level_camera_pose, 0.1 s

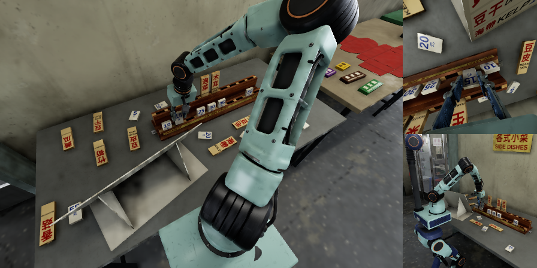R -101 569 539, -18 97 18, -88 -8 -47, 40. Base. Camera 1460, 0 80 60, 100 0 0
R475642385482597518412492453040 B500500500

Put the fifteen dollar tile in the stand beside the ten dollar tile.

R475643385482595525413496451030
